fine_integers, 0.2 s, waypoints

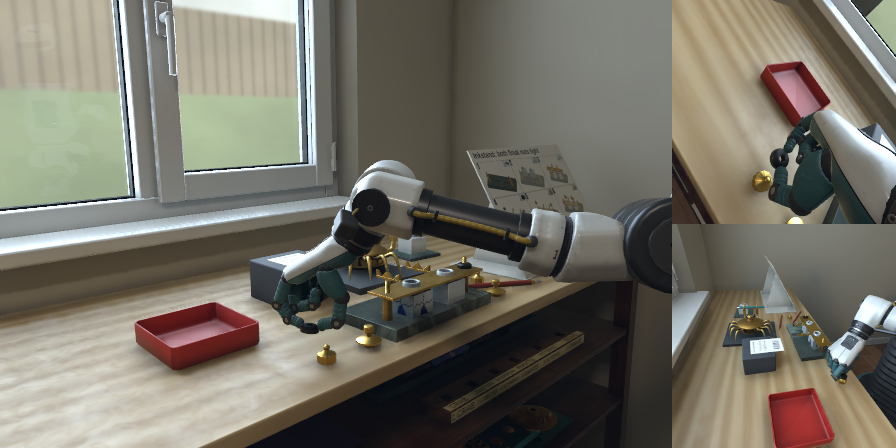R 643 -154 43, 0 0 -100, 100 -5 0, 10, tips 17 29 107, 18 64 108, 6 44 67, -10 41 59, -22 41 54. Base. Camera 384 495 317, 32 -93 -18, -95 -32 -2
64269,-15352,4284,22741,21656,-62,1025,1735,2863,10653,1795,6375,10793,625,4400,6684,-1022,4142,5906,-2153,4063,5370,0,0,0

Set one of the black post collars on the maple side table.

66276,-11833,1716,21321,22999,13,0,1751,3054,10532,1871,5880,10562,625,4398,6480,-1028,4206,5784,-2072,4027,5325,-12,-3,3
